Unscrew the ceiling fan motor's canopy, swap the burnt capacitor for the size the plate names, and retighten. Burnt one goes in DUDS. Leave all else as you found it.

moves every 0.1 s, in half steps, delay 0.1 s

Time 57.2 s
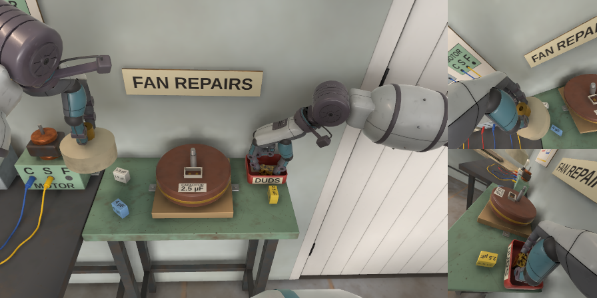C541 R534650404500600500404500528022t521528653i523585654m509556578e670598368 L433595372500600500528500404022t519463652i534420654m509422653e395594256

R501458499500504500500i499506500m500499506
R502438490500516500500t500497500m500500507
R503430480500530500500m500500507
R503448469500548500500i500501500m500500507e503474500
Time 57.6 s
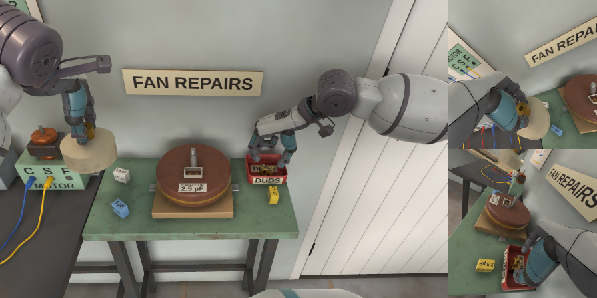C541 R535640403500600500407500536028t521524653i522591654m509555585e671594368 L433595372500600500528500404022t519463652i534420654m509422653e395594256

R505474462500562500500m500499506
R505492456500570500500i500501500m500499505
R506496455500572500500
R505502453501570499500
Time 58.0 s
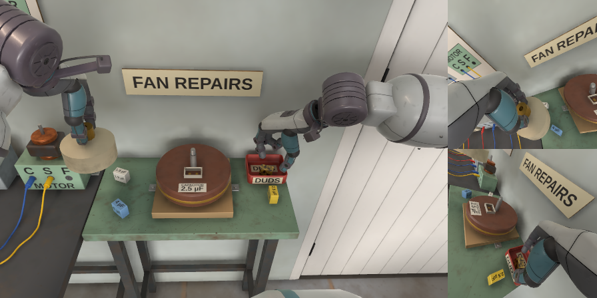C541 R536634394499600500433500574028t521524653i522592654m509554592e671590369 L433595372500600500528500404022t519463652i534420654m509422653e395594256

R503508455500568497500e445490523
R503518460500568497500e435494525
R503528466500564497500e430508523
R502536476500548497500e445518518
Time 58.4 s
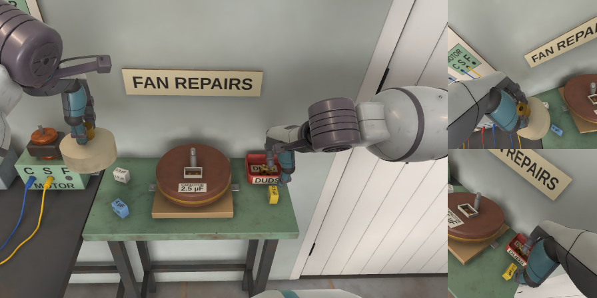C541 R537637384499600500484499599029t521524653i522592654m509554593e657590374 L433595372500600500528500404022t519463652i534420654m509422653e395594256

R502538487500528497500
R501524496500514497500
hold
hold
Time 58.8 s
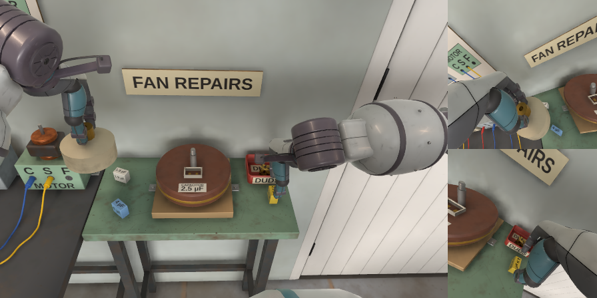C541 R537642383500600501498499600029t521524653i522592654m509554593e652593375 L433595372500600500528500404022t519463652i534420654m509422653e395594256

hold
R499516499
R499530499
R501536499
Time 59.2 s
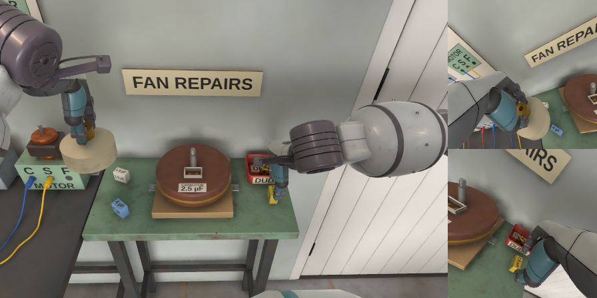C541 R537645382500600500498500600029t521524653i522592654m509554593e652594375 L433595372500600500528500404022t519463652i534420654m509422653e395594256

R500532500
R500520500
Re503496500
hold
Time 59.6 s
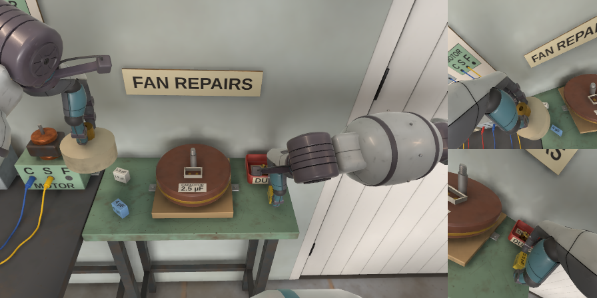C541 R537650382500600500498500600029t521524653i522592654m509554593e652598375 L433595372500600500528500404022t519463652i534420654m509422653e395594256

hold
R500502500t500501500i500499500
R500504503t500505500i500496500
Rt500508500i501492500
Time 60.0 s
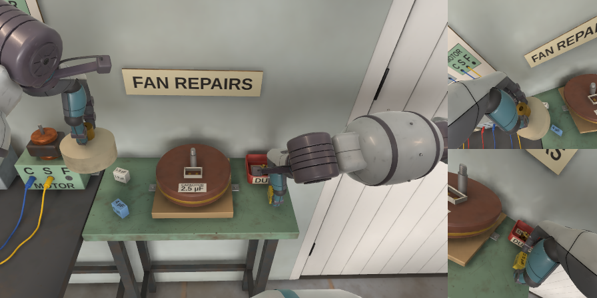C541 R537650382500600500498500600026t521526653i522591654m509554593e652597375 L433595372500600500528500404022t519463652i534420654m509422653e395594256

Rt500510500i501490500
R500500500t500502500i500496500
Rt501506499i501494499m500500499
Rt502517495i503483495m500500496
Rt503528492i505473491
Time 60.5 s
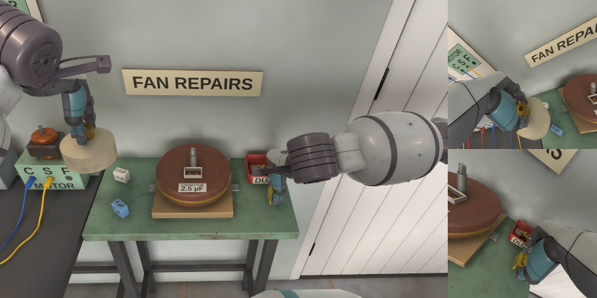C541 R537650383500600500498500600018t521531653i523585655m509554592e652598375 L433595372500600500528500404022t519463652i534420654m509422653e395594256

R500496500t503527492m500500496
R500478500t503528492i504472491m500500496
R500456500500498500500m500500496
R500430500500488500500t503528491m500500496e513458502
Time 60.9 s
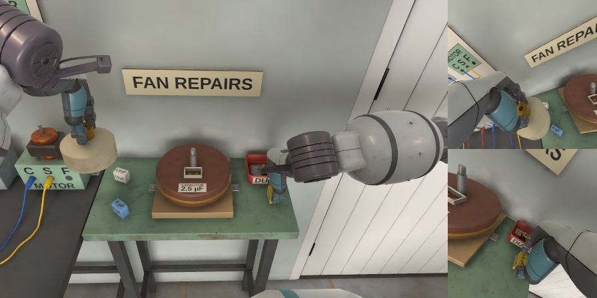C541 R537647383500600500498500600016t521533653i524584654m509554586e652595375 L433595372500600500528500404022t519463652i534420654m509422653e395594256

R499410499500474500500e525442497
R496400499500454500500m500500496e537440489
R487402498500438500500e545452486
R460418497499430501500m500501497e521468493 Li498514495m500508497
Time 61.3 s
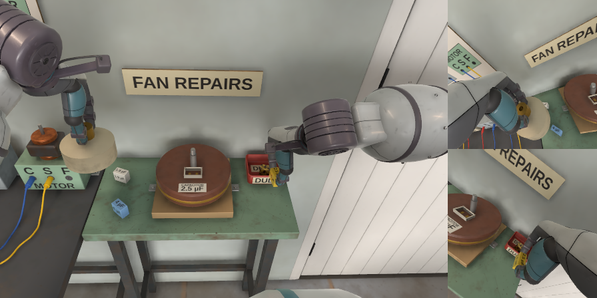C541 R536628383501600501472499596016t521533653i524584654m509554582e659583373 L433595372500600500528500404022t519463652i534420654m509422653e395594256

R435442496499428501500e490480501
R412468496499428501500
R402488495499428501500 Lt503477493m499509497
R402500495499428501500 Lt503476493i498514496
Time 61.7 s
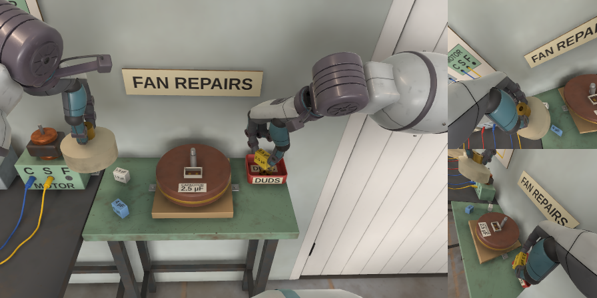C541 R521617381501600500427501568016t521533653i524584654m509555580e653582375 L433595372500600500528500404022t519463652i534420654m509422653e395594256

R402502495500428503500
R400502495500428503500e418522516
R398504496499432501500e405522515
R401516502499446501500e404528510 L500500500t503478493
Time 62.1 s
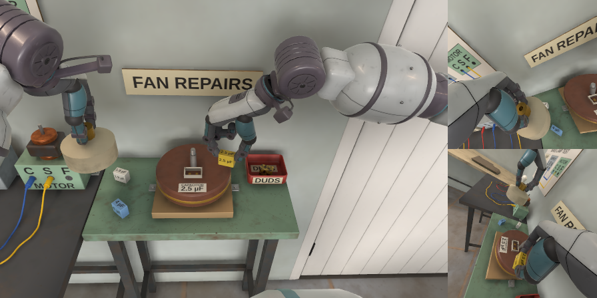C541 R500617380501600501402501521016t521533653i524584654m509555580e634586379 L434595372500600500528500404022t519463652i534420654m508422654e395594256

R412528510499462501500e412530505 L500500500501500499500
R446534519500480503500e448528501 Lt503479494i498514496m500508497
R480536522500494503500e480524500
R500524514
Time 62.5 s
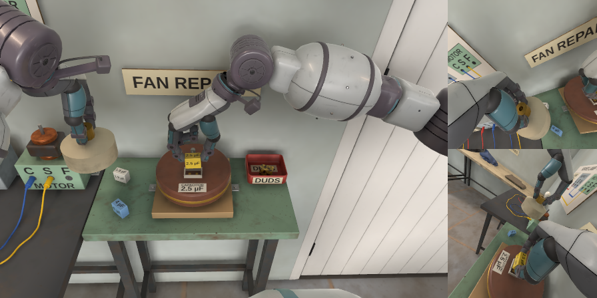C541 R485622382501600500400501497016t521533653i524584654m509555580e622590380 L433595372500600500528500404022t519463652i534420654m508422654e395595255

Rt505528491m500501499
R500500500 Lt503480494i498513496
Li498512496m500507497
Lt503481494
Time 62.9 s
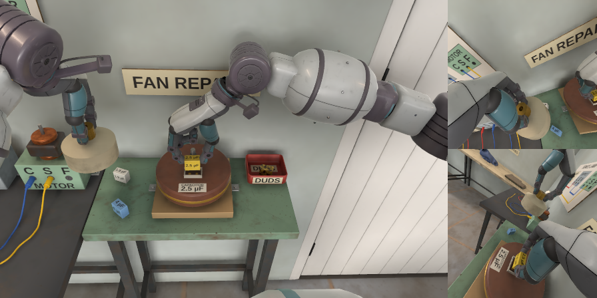C541 R485625384500600500400500497017t522533653i524584654m509556579e622592379 L434595372500600500528500404022t519463653i534420654m508422654e395595256

hold
Lt503480494
hold
Lt504478493i498513496m500508497
R501504499500502500500
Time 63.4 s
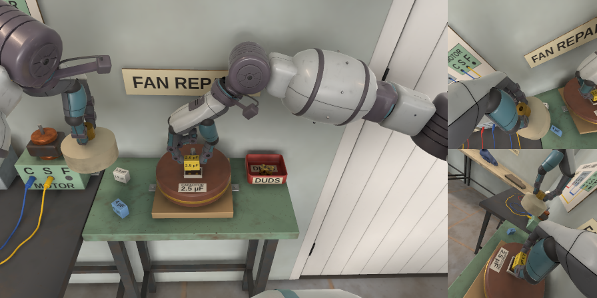C541 R484625384500600500400500497017t522533653i524584654m509556579e622592379 L434595372500600500528500404022t519463653i534420654m509422654e395595256

R504506499501506499500
R504508499
R501508499
R500510500
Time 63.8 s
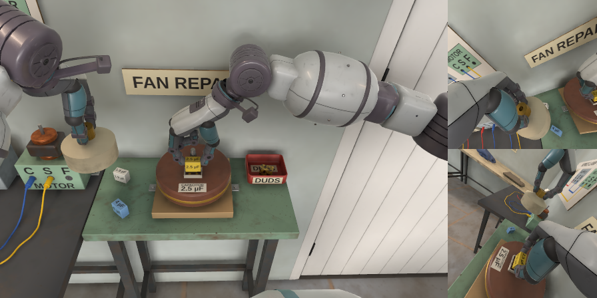C541 R485626384501600501400501500017t522533653i524584654m509556579e623592379 L434595372500600500528500404022t519463652i534420654m509422654e395595256

R500508500
R500508500
R500508500
R500508500
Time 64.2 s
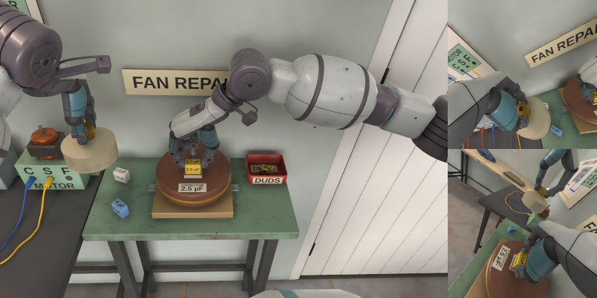C541 R485628384501600501400501499017t522533653i524584654m509556579e623594379 L434595372500600500528500404022t519463652i534420654m509422654e395595256

R500508500
hold
hold
hold
R500510500
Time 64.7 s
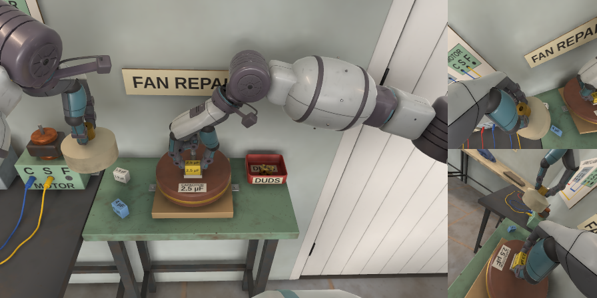C541 R485629384500600501400500499017t522533653i523584654m509556579e623594379 L434595372500600500528500404022t519463652i534420654m509422654e395595256

R500516500
R500520500
R500522500
R500522500
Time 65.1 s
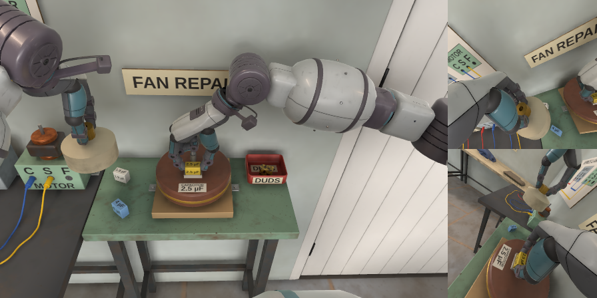C541 R485630384500600501400500500017t522533653i523584654m509556579e623595379 L434595372500600500528500404022t519463652i534420654m509422654e395595256

R500522500
Rt502528491
hold
R500512500
R500502500
R500502500
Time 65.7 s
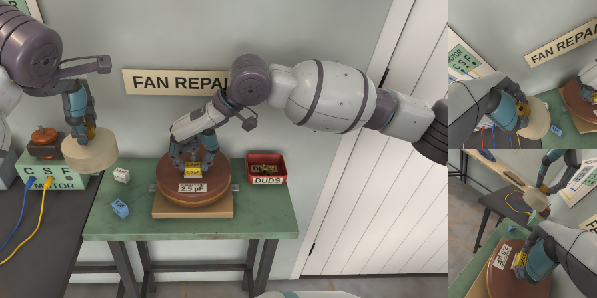C541 R485630384500600501400500500016t522533653i523584654m509556579e623595379 L434595372500600500528500404022t519463652i534420654m509422654e395595256

R500502500500500500500
hold
hold
Rt502521494i503478494
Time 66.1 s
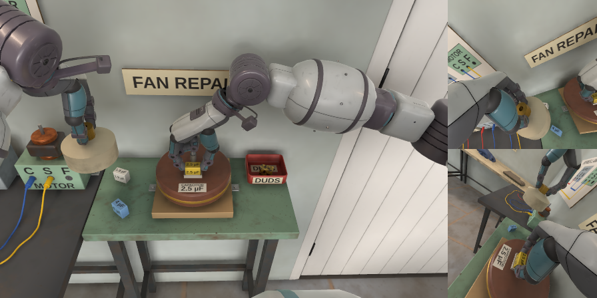C541 R485630384500600501400500500017t522533653i523584655m509556579e623596379 L434595372500600500528500404022t519463652i534420654m509422654e395595256

R500500500t501507499i501492499
R500498500t500499500i500501500
R500498500
R500498500
R500492500t500500499i500500499
R500478500t500498500i500502500e499480501
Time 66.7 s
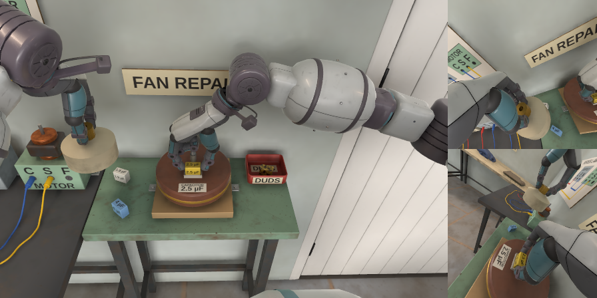C541 R485630384500600501400500500020t522531653i523586654m509556579e623595379 L433595372500600500528500404022t519463652i534420654m509422654e395595256

R501458499t500492500i499507500m500499504
R507434499500502500500t500489500i498511500m500498509
R518422496500504500500t500491500i499508500m500498509 L503500500
R552438491500512500500i499503500m500500507e550460499 L518498507500498500500
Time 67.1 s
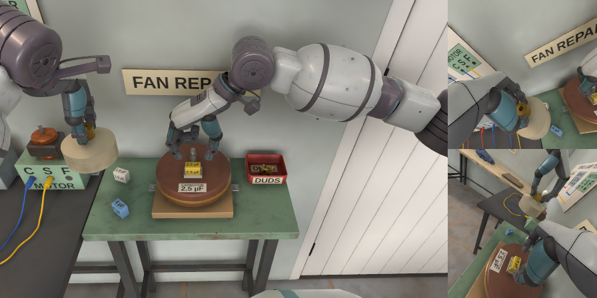C541 R487617384500600501400500501034t521521653i522596654m509554587e624588380 L434595372500600500528500404022t519463652i534420654m509422654e395595256

R584466485500524500500t500499501m500500505e589470494 L539498515500492500500
R602480484500534500500m500500504e603478488 L566496522500474503500
R603486483499540501500e599480484 L583494528500456503500
R595492483497540500500e594482481 L583496528500448500500
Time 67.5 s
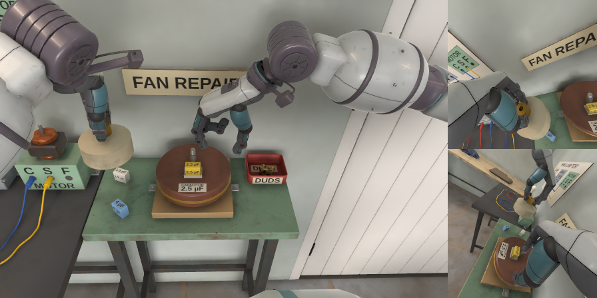C541 R507611380500600501403499525035t521520653i521596655m509554592e644582377 L446595376500600500546500411022t519463652i534420654m509422654e395575262

R586494485499536499500 L575498528500446500500e530348577
R581492485499534499500 L570498526501444499500
R581494485499534499500 L573498526501444499500
R582492484499534499500 L573494526501444501500
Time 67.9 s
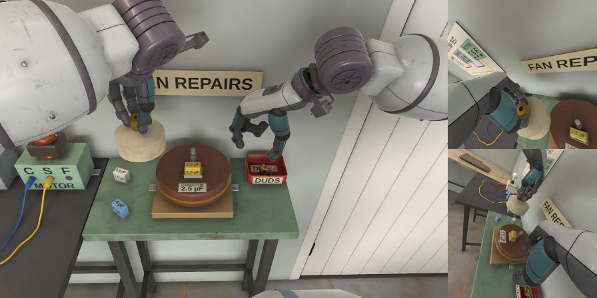C541 R525610377500600500413500550035t521520654i521596655m509554592e662579372 L462595382500600500578500437022t519463652i534420654m509422654e404543280

R586490485500536500500e568476470 L577494528501440501500
R591490484500538500500 L580496531500438500500
R596492481499540499500 L580508531500436500500
R599492481500542497500 L577524528500434500500
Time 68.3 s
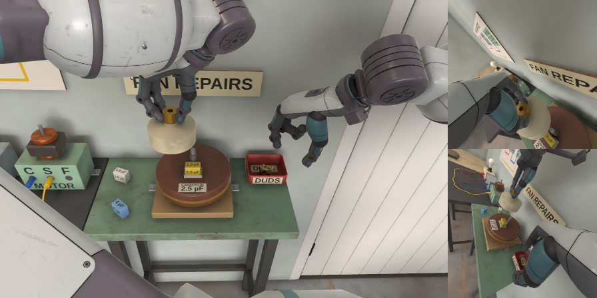C541 R545608373499600500431499573035t521520654i521596655m509554592e678575365 L479595388500600501598500479022t519463652i534420654m509422654e425520304

R598490483500536497500e571482456 L552552519500444500500e574482593
R592490483499526499500e573484451 L520578509500462500500e535516567
R572494485499516499500 L499578501499480499500
R551494489 L496556499
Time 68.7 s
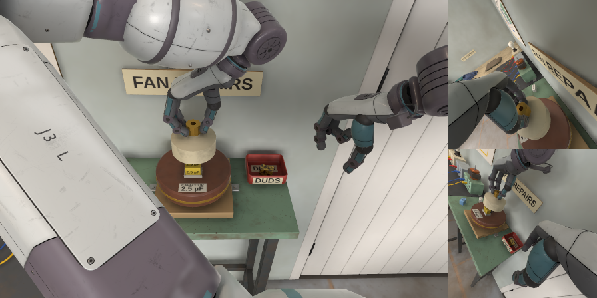C541 R565606370499600501449499586035t521520654i521596655m509554592e694573354 L486609391499600500599501510022t519463652i534420654m509422654e436520320

R530496493 L499530499
hold
R501502501499500499500
R499502501
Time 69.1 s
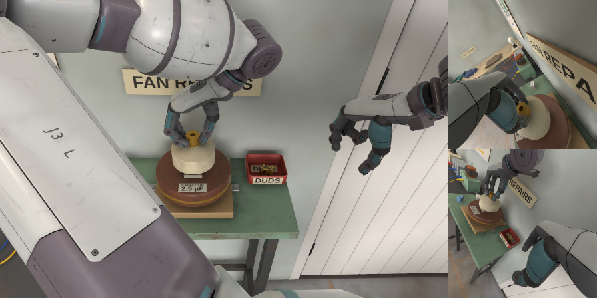C541 R569605369499600500449499586035t521520654i521596655m509554592e697574352 L486613390500600500599500510022t519463652i534420654m509422654e436521321

Lm499509496
hold
hold
L501506499
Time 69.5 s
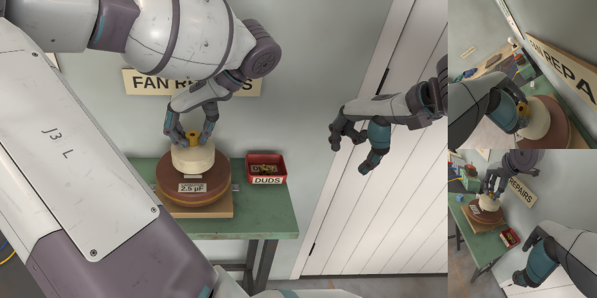C541 R569605369500600500449500586035t521520654i521596655m509554592e697574352 L486613390500600500599500510022t519463652i534420654m508423653e436521321

L500514497
L499516499
L500516500
L501516499
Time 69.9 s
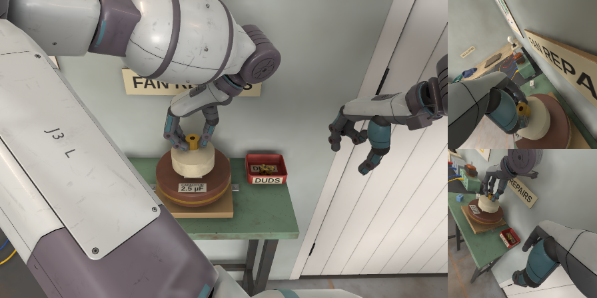C541 R569605369500600500449500586035t521520654i521596655m509554592e697574352 L486616390500600500599500510022t519463652i534420654m508423653e436522322

L501514499
L500508500
hold
Lt503477493i498514496
hold
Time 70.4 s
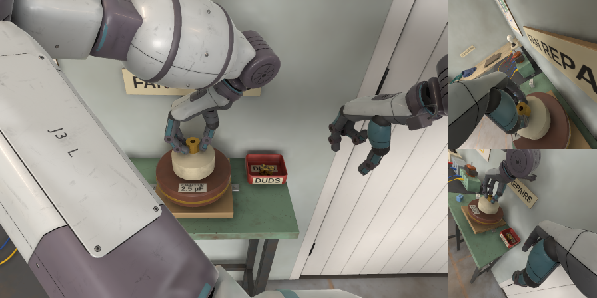C541 R569605369500600500449500586035t521520654i521596655m509554592e697574352 L486618390500600500599500510022t519463652i534420654m508423653e436523322

L500502500500502500500
L500502500500516500500
L499502501500536500500e478510480
L497502500500566500500
L496502501499592499500
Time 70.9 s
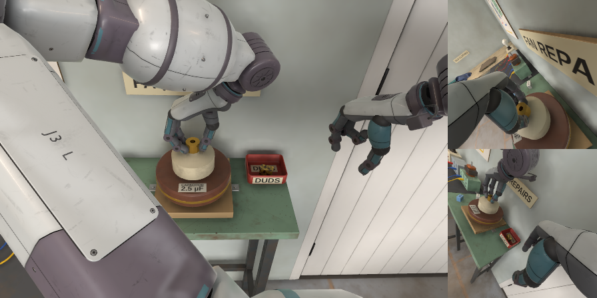C541 R569605369500600500449500586035t521520654i521596655m509554592e697574352 L486618390500600500600500491022t519463652i534420654m508423653e431524317

L496502501499606499500
L496502501501608499500e409566401
R499500501 L497502503501602499500
L497504503501596499500
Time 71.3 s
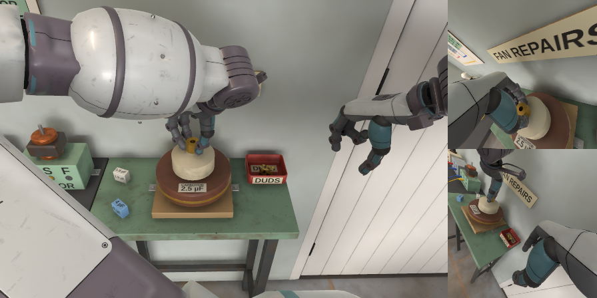C541 R569605369500600500449500586035t521520654i521596655m509554592e697574352 L486618390499600499565500424022t519464653i534420654m508423653e413536298

L497504503501590499500
L497504503501584499500
L499504504500580497500
L499504504499576499500
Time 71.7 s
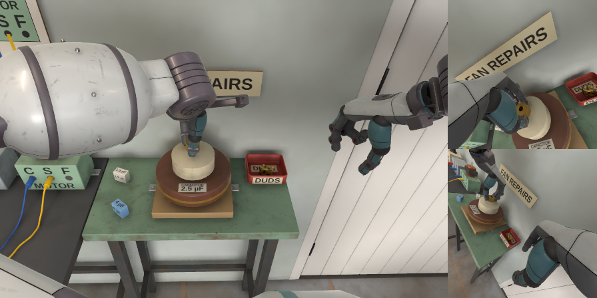C541 R569605369500600500449500586035t521520654i521596655m509554592e697574352 L485618390499600500512500401022t519464653i534420654m508423653e405547286

L499504504499570499500
L499504504500568497500t503478493i499513496m500508497
L499504504500568497500
L500504503499566499500
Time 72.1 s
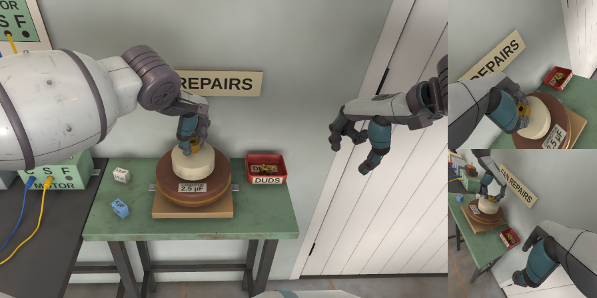C541 R569605369500600500449500586035t521520654i521596655m509554592e697574352 L485618391499600500459500409022t519464653i534420654m508423653e401556280

L501504504499566499500
L501506504499570499500
L500506503500572500500
L501506501500574500500e516496554
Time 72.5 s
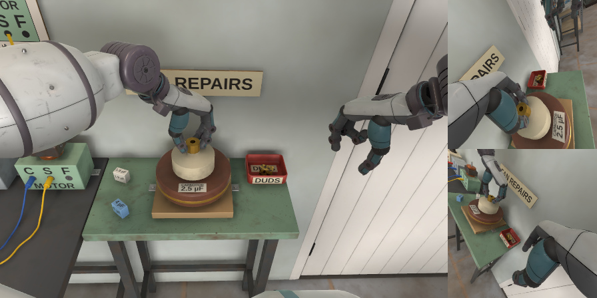C541 R569605369500600500449500586035t521520654i521596655m509554592e697574352 L486618391500600501416500446022t519464653i535421654m509423653e402556286

L501506501497580500500
L501506501497588500500
L503506503497576500500
L501506501497540500500
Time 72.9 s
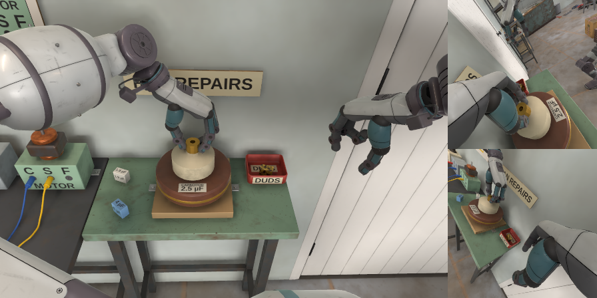C541 R569605369500600500449500586035t521520654i521596655m509554592e697574352 L486618391500600501400500496022t519464652i535421654m509423653e406554297

hold
L500506500
hold
Lt502487497i498507498m500504499
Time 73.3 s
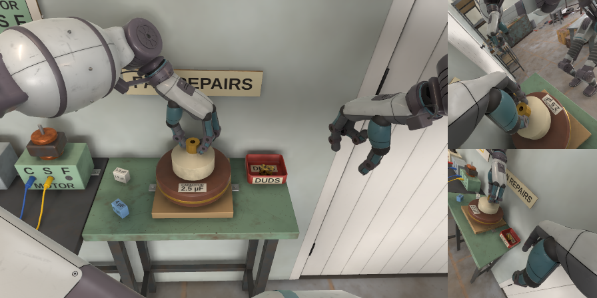C541 R569605369500600500449500586035t521520654i521596655m509554592e697574352 L486618391500600500401500513022t519464652i535421654m509423653e408553302

L500504497500494500500t500499500i500501500m500501500
L499502496500492500500t500501500i500499500m500499500
L499504496500494500500
L499504499499496501500t501500500i500499500m500499500
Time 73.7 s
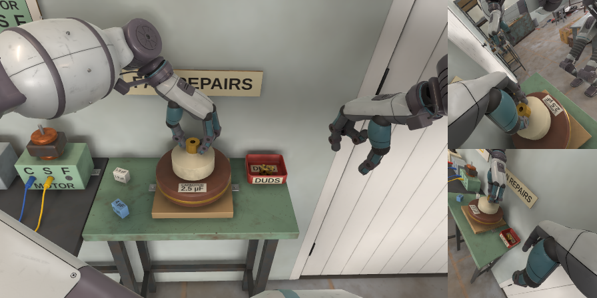C541 R569605369500600500449500586035t521520654i521596655m509554592e697574352 L486618391500600501400500509025t518466653i535420654m509422654e407554300

L499502499499496501500t501500500i500499500m500499500
L499502499500478500500t501504500i500495500m500496500
L499502499500444500500t502506500i500494500m500492500
L499500499501420499500t503506500i499495500m500490501e471520430
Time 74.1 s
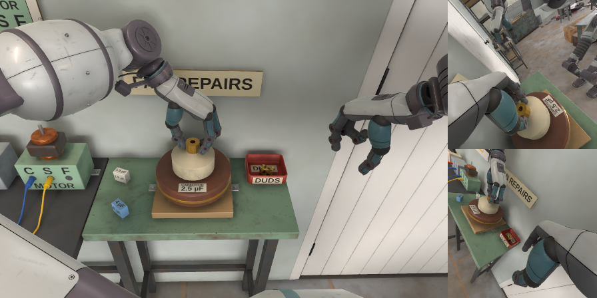C541 R569605369500600500449500586035t521520654i521596655m509554592e697574352 L486618391499600500400499496031t519469653i535416654m509419653e405554295

L500498497501418499500t502502500i499498500m500492501
L501498499501424499500m500497501
L501498501503428500500t500499500m500501500
L501500501503430500500m500503500
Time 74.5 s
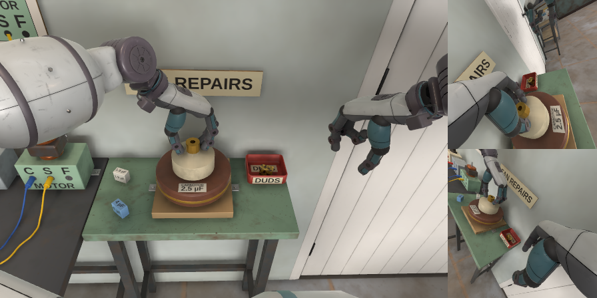C541 R569605369500600500449500586035t521520654i521596655m509554592e697574352 L486618391500600499419499441040t521472653i534413654m509410654e401556283

L503498500503432500500e495498474
L501498499503434500500
L500498500503434500500
L501498501503432500500e508476509
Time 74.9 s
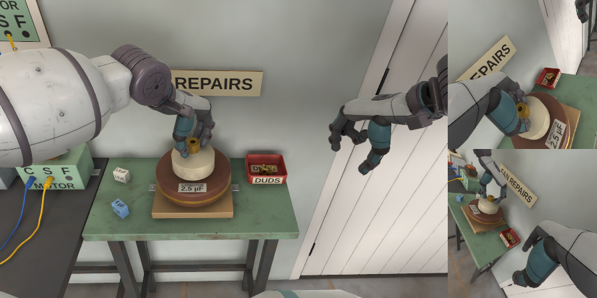C541 R569605369500600500449500586035t521520654i521596655m509554592e697574352 L486618391500600499458500409038t521472653i534413654m509413654e401554280

L501496501501430501500e511476523
L501498501501428501500
L501500501501424501500
L501498501501420501500
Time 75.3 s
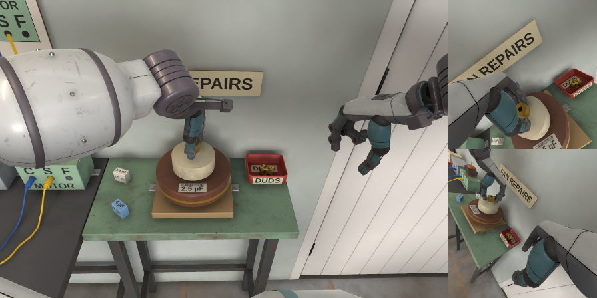C541 R569605369500600500449500586035t521520654i521596655m509554592e697574352 L486618391501600500510500401038t521472653i534413654m509413654e405546287

L501498501501414501500
L501498501500406503500e574418593
L501498501500398503500
L501500501500394503500
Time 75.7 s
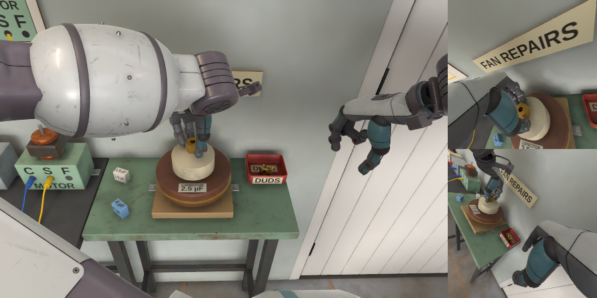C541 R569605369500600500449500586035t521520654i521596655m509554592e697574352 L486618391501600500570499429038t521472653i534413654m509413654e419530304

L501500501499392501500
L501500501497390503500
L503498500497414503500
L503498500497458503500
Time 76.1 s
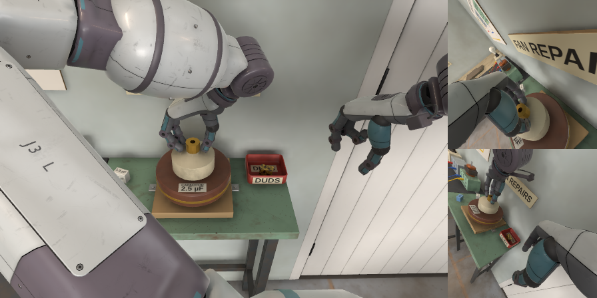C541 R569605369500600500449500586035t521520654i521596655m509554592e697574352 L486618391501600501600499492038t521472653i534413654m509413654e433522318

hold
hold
hold
L501500501500502500500t500498500i500502500m500503500
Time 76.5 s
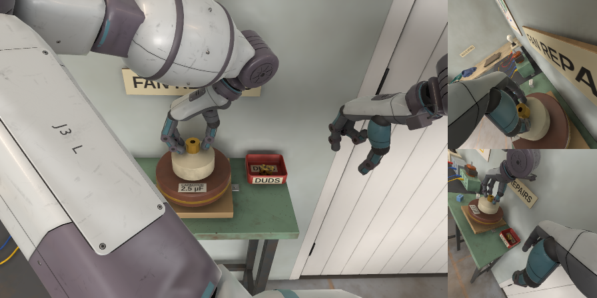C541 R569605369500600500449500586035t521520654i521596655m509554592e697574352 L486618391500600500599500510038t521472653i534413654m509413654e437521322

Lt500494500i500506500m500504500
L500500500500504500500t500491500i500509500m500504500e494506500
Lt500497500i500504500m500504500
L500500500500504500500t500502500i500504500m500504500
